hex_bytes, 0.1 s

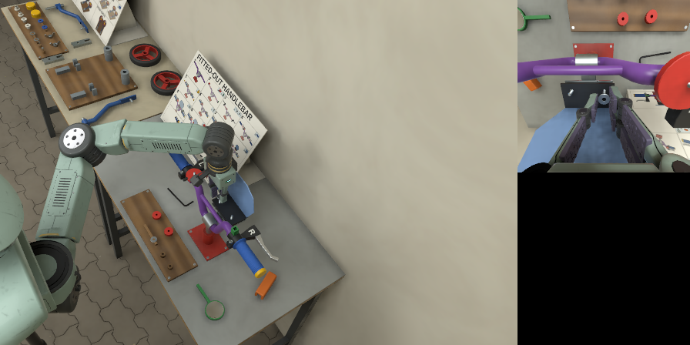R 39 1084 770, 9 99 6, -56 0 83, 18. Base. Camera 1263, 11 78 62, 99 -14 0

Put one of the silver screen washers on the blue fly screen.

800800800800800800FFF800800800
